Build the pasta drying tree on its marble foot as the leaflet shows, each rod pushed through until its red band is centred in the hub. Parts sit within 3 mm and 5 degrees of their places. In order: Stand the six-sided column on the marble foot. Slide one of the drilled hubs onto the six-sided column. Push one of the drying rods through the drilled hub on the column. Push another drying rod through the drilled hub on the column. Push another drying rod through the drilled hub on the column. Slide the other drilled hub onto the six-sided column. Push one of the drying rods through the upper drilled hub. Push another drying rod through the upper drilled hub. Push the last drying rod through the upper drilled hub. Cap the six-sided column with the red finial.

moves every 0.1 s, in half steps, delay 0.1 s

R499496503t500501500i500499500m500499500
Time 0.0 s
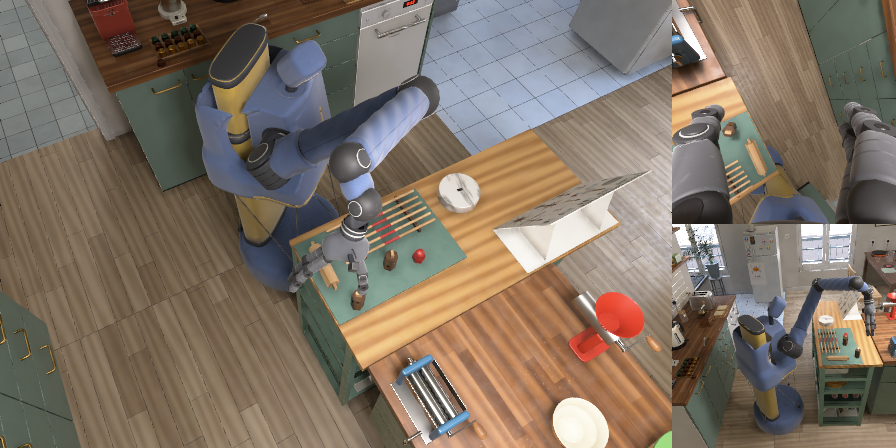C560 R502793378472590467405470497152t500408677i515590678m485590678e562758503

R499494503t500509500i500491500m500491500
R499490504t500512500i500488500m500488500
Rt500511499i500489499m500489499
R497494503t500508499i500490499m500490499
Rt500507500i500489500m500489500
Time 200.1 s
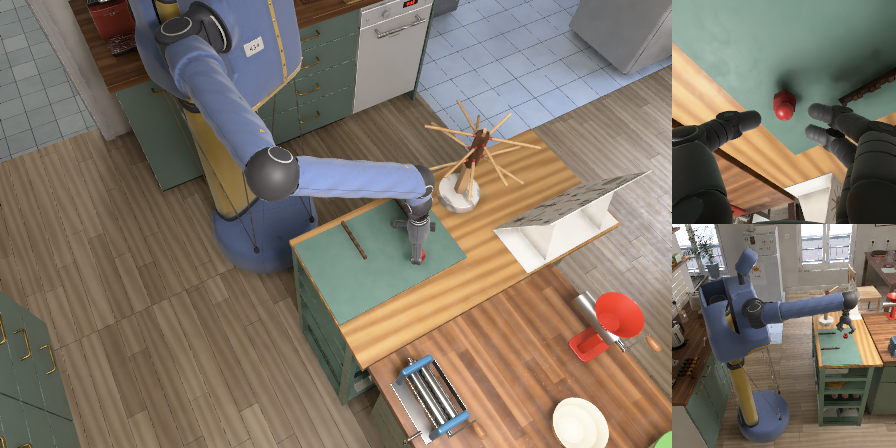C560 R577866443517599497517500598056t500460664i515538666m485538666e470730418

R506544500499498498500
R505540503
R505534503
R505528503
R503524503
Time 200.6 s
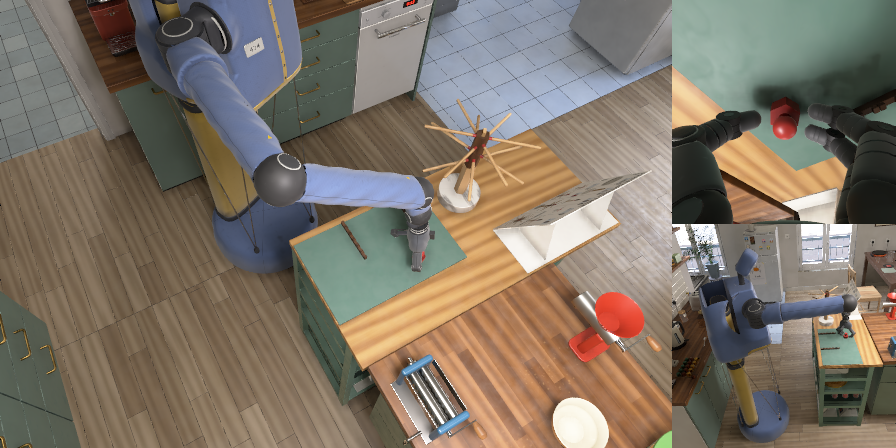C560 R579878442517598497516500599056t500460664i515538666m485538666e473737419

R503512501
hold
hold
hold
Rt500509494i500491495m500492494
Rt500512494i500488495m500488494
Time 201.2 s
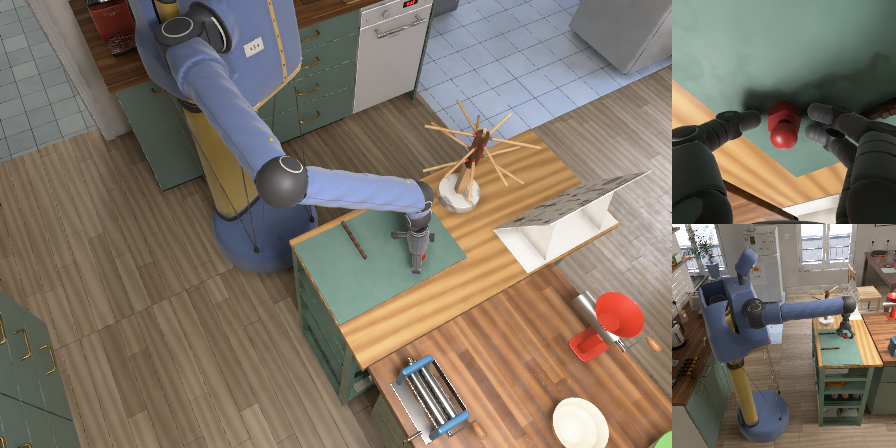C560 R579881443517598498516499599056t500460664i515538665m485538666e474740419

Ri500489496m500489496
Rt500505499i500493499m500493499
Rt500497502i500499499m500499499
Rt500495504i500498498m500498498
R499496503t500500502i500496497m500495497
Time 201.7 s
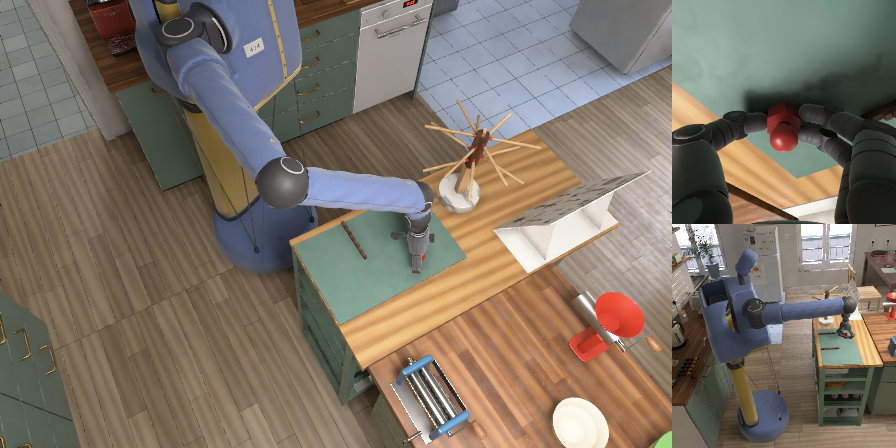C560 R580882442518598497516500599035t500469659i515527661m485527661e474740419

Rt500507498i500489497m500489497
R499490503t500510493i500489498m500489498
R499480503t500510493
R501466502e501478502
R501452502t500508496
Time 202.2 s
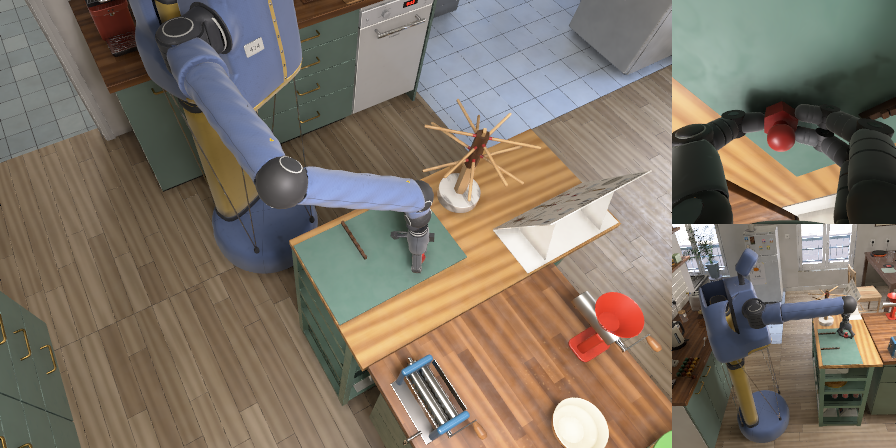C560 R579880442518598497516500599032t500468659i515522660m485523660e473739419

R501448504t500507497
R497456505t500506498i500493498
R501468504t500506498i500494498m500493498
R501484502t500507498
Rt500510496i500492496m500492496
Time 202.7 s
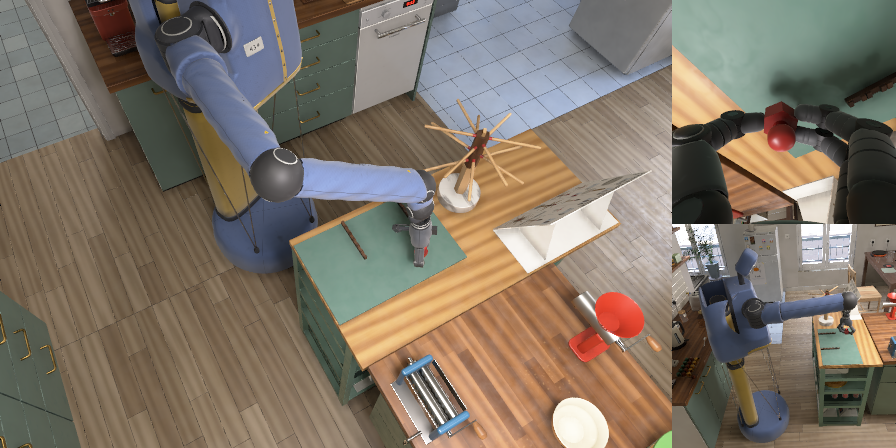C560 R579869442518598497516500599032t500467659i515521660m485522660e471732419

Rm500491496
hold
Rt500510497
hold
Rm500491496
hold
R502488508500498500500
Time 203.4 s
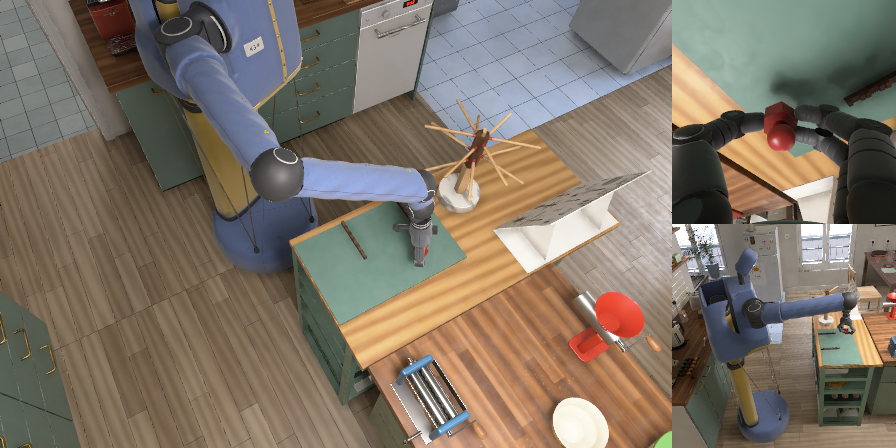C560 R579869442518598497516500599032t500467659i515521660m485522660e471731419

R506472519
R507450529498494501500
R507426536499488503500e508458512
R504404539501480504500e502438514
R498390539502470506500e496430514
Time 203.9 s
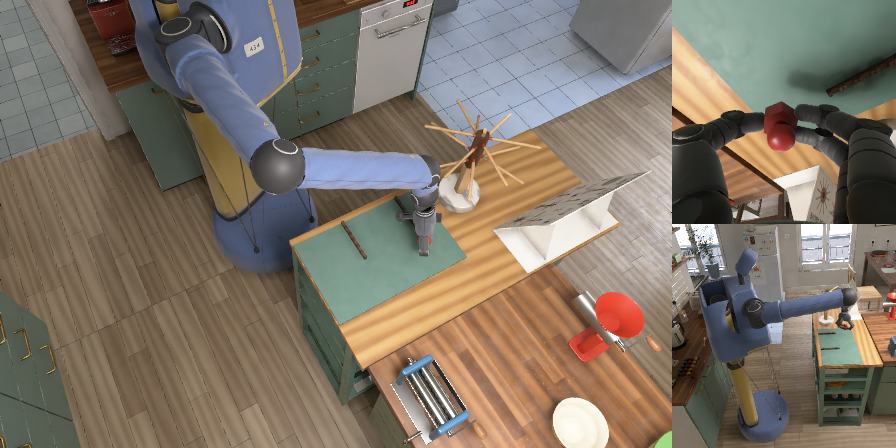C560 R581857448517599498509501600032t500467659i515521660m485522660e472725420

R494384535502462506500e492430513
R496382533504458505500t500509497i500491495m500491495e493426517
R498384532504458505500e494426521
R502384533504458505500e498430526
R508384537506456504500e503434530
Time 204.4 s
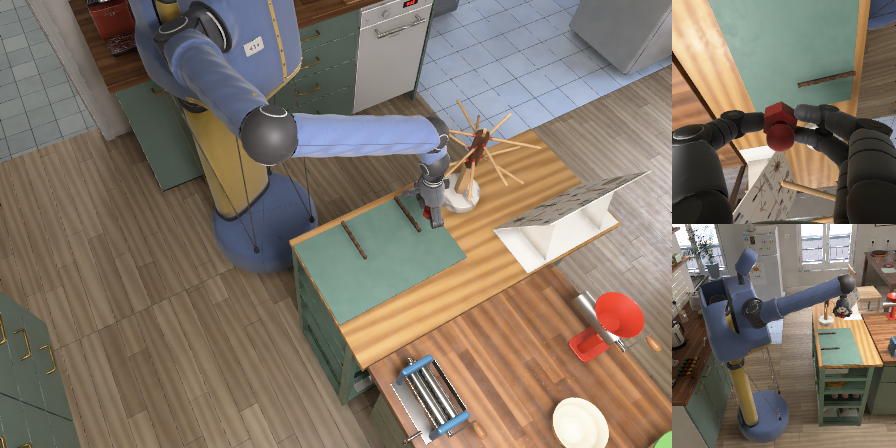C560 R580827457513599505474499596032t500467660i515521659m485522659e469704424

R517384541506456504500e512436538
R528390548505458503500e523440545
R539398555505458503500e536446554
R547408563504458501500e547454561
R558418570506460500500e555462568
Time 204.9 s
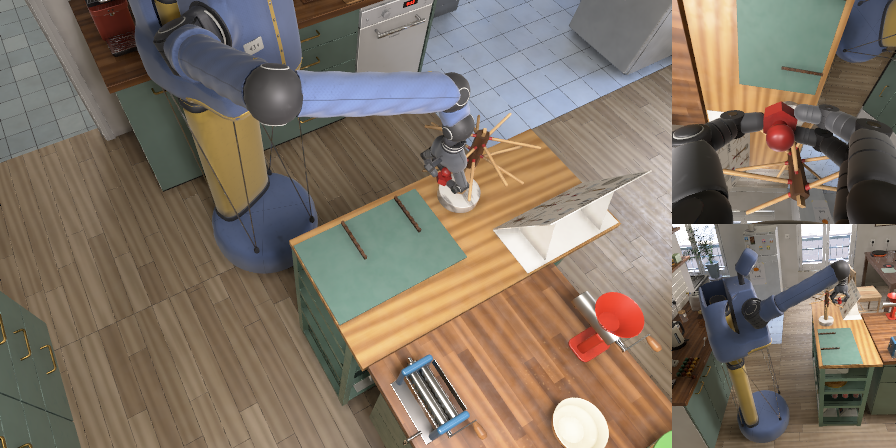C560 R586799469507599513438494578032t500467660i515521659m485521659e472686435

R563432579506466500500
R567444584504474499500
R568456588502486499500
R570464589500494500500
R569480591
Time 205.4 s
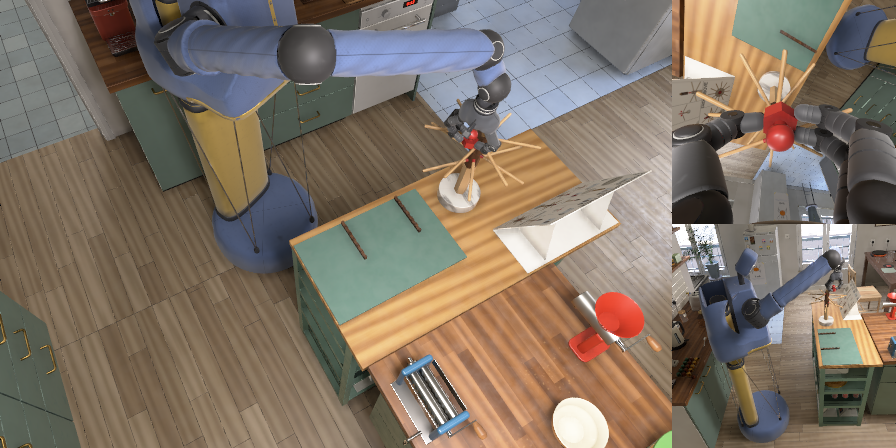C560 R604783490503598518421491561032t500467660i515521659m485521659e488678454

R567496592e567514573
R556514577e559524559
R540532554t500509498i500490495m500491496e544536534
R520540531e529536512
R506536513e516530499
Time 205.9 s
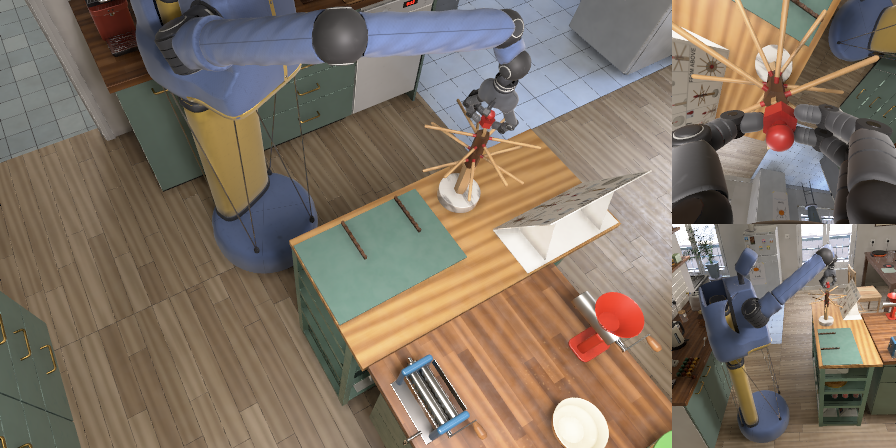C560 R619787509503598518421491561032t500467660i515521659m485521659e504682472

R499524503e509522495
Re504514494
hold
hold
hold
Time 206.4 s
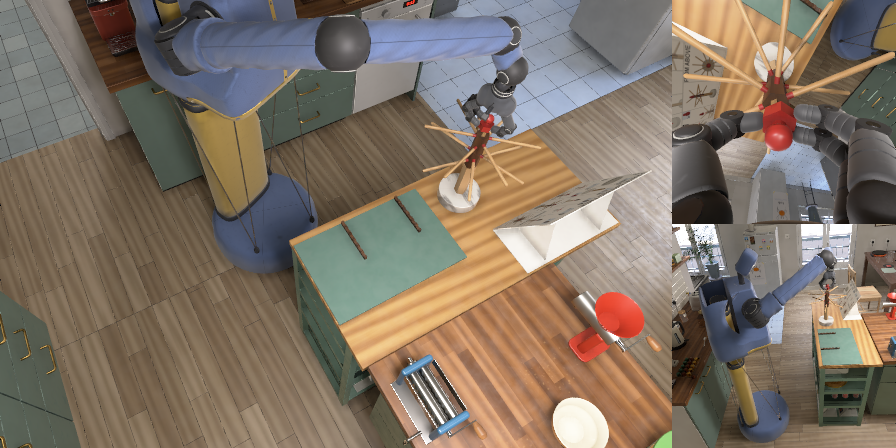C560 R619791509503598518421491561032t500466661i515521659m485521659e506685471

hold
hold
R499498503499500498500
R501500502497502497500
R501500502494504496500
R501502504492504496500
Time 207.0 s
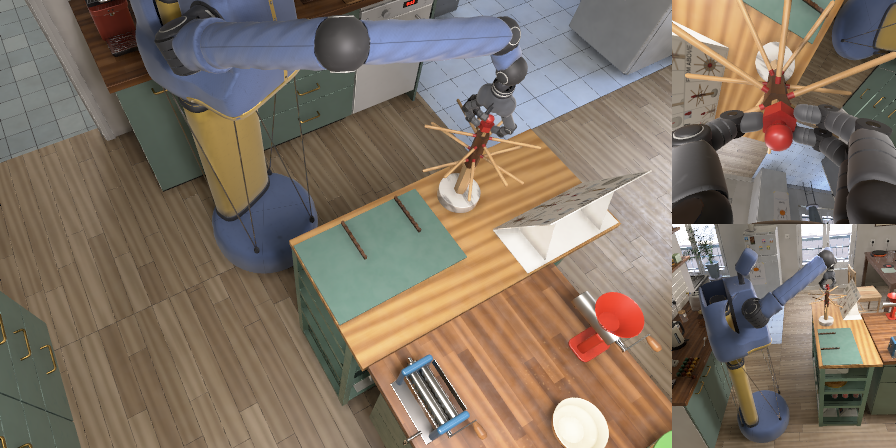C560 R619792509505598517421493561032t500466661i515521659m485521659e506685470

R503504501492502496500i500490494
R501508504
R499508503
R499504503
hold
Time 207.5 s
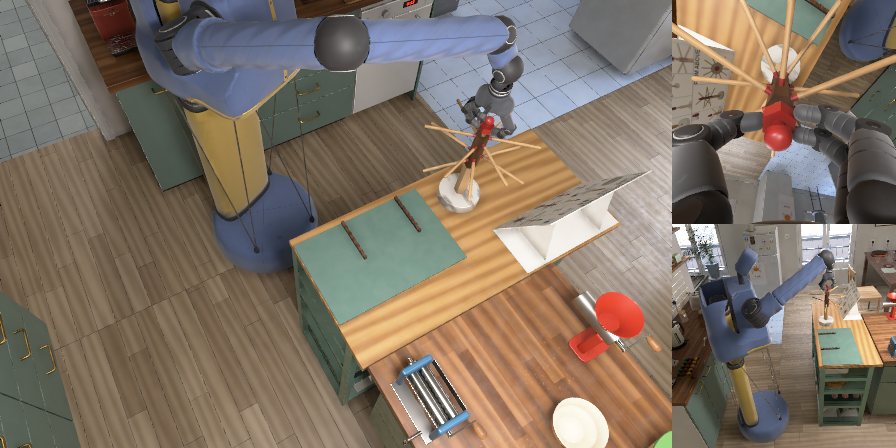C560 R620794509507599513422497563032t500466661i515520659m485520659e506685470

R499502504
R497506505
R499508504
R499508504
R499508503
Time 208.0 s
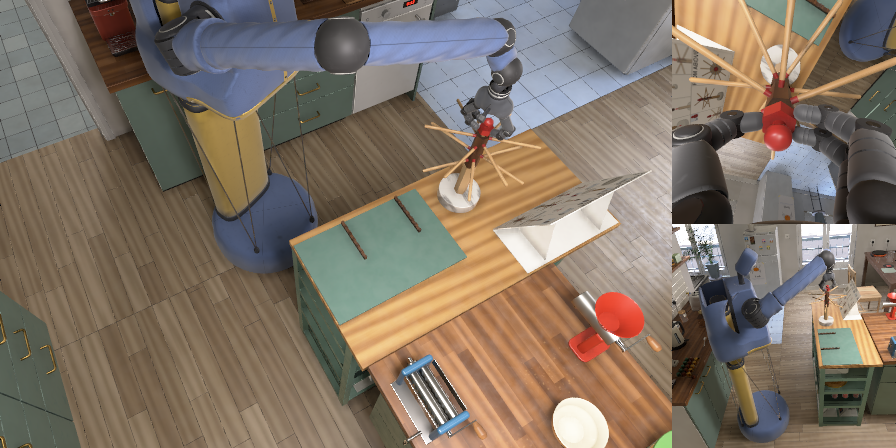C560 R620795509507599513422497563032t500466661i515520659m485520659e506686470

R499508503
R499508503
R499508504
R499508504
R499508504
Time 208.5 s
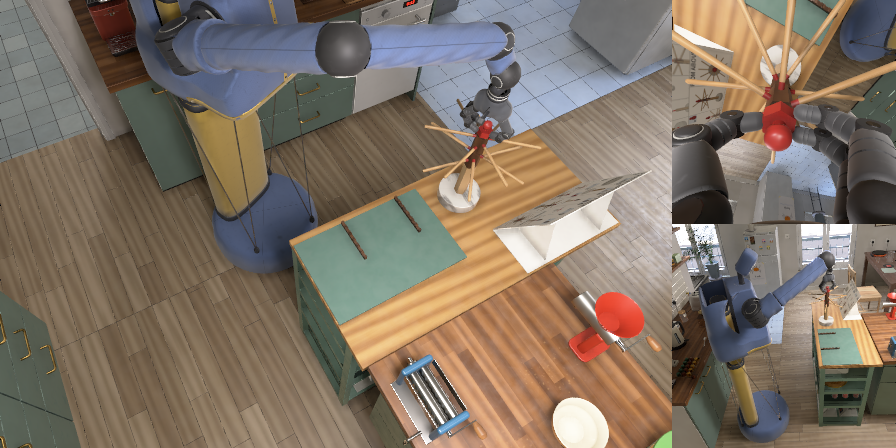C560 R620798509507599513422497563032t500466661i515520659m485520659e506688469

hold
R499498504
hold
R499498503
R499498503
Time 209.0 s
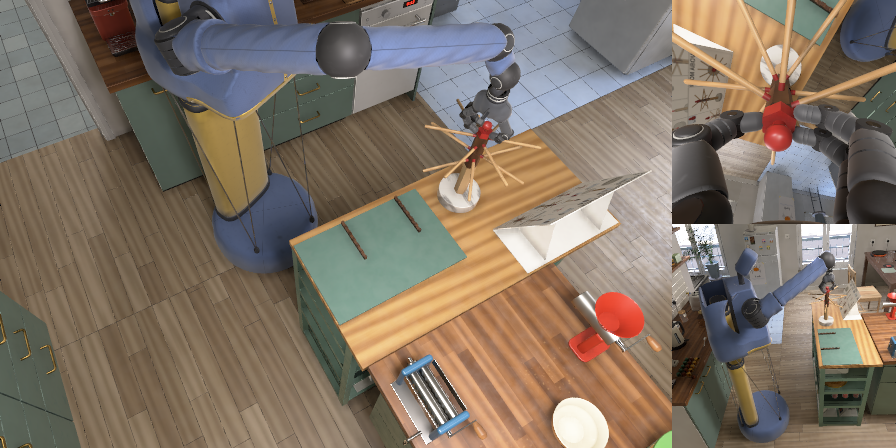C560 R620799509507599513422498563032t500466661i515520659m485520659e507688469

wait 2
Rt500508498i500492496m500494497
Rt500503499i500497499m500498499
Rt500499501i500501500m500501500
Rt500498503i500502500m500502500
Rt500498505i500504500m500503500
Rt500495508i500505500m500504500
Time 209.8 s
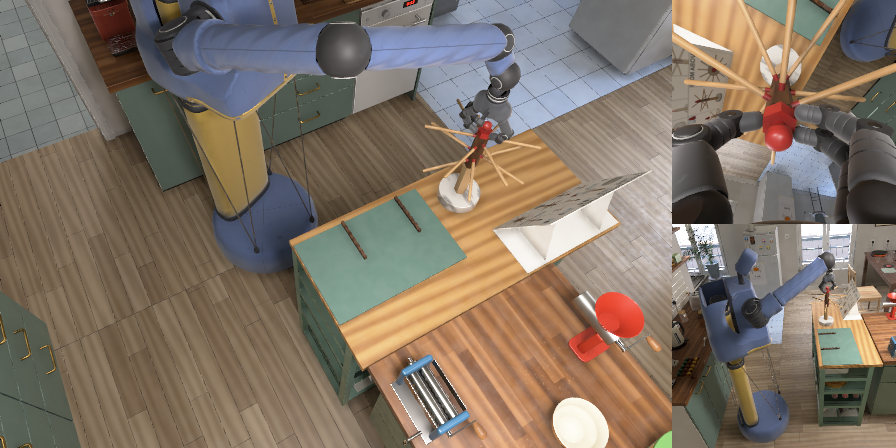C560 R620799509507599513422498563036t500464663i515522659m485523659e506688469

Rt500495508i500513503m500514503
Rt500496504i500512504m500512504
Rt500496499m500509503
Rt500499495
R499494503t500502493
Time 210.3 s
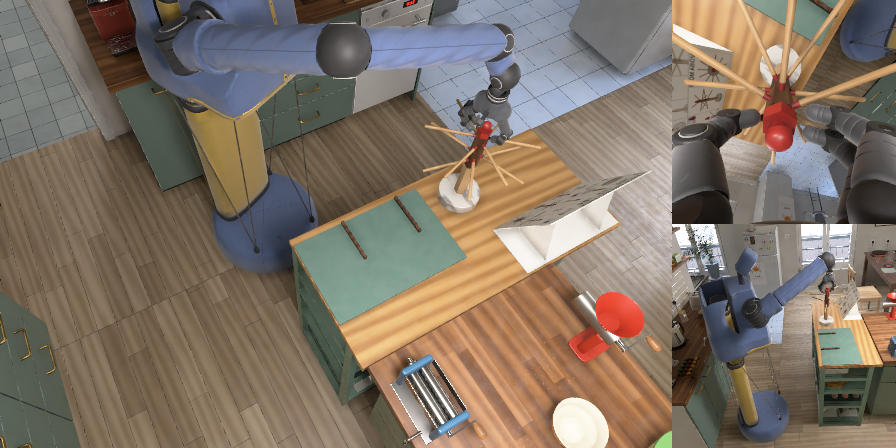C560 R620799509507599513422497563055t500457669i515535663m485536663e506688469

R498478501t500505493i500501500
R496460499t500502498i500505506m500505506
R495450497t500495510i500510514m500510514
R493444498t500492512
R487436500t500494509m500504507
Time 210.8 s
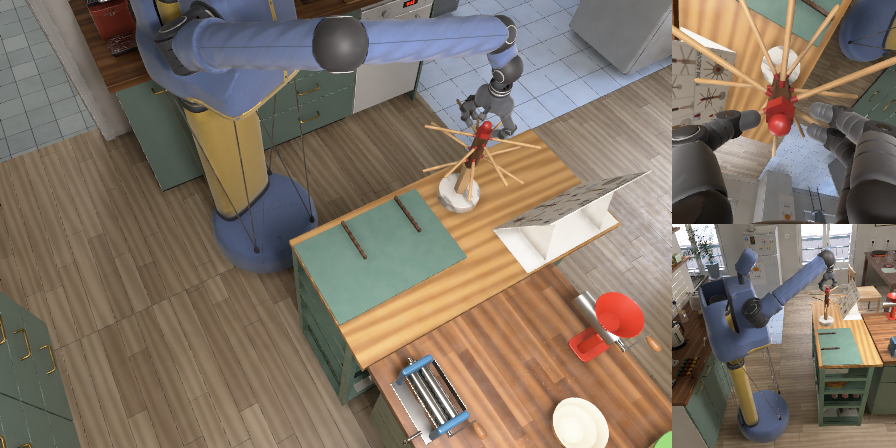C560 R619791508508599513422498563064t500457669i515544673m485544673e505685469

R477430501
R460430506
R445434511
R449446512
R465462509e478476497
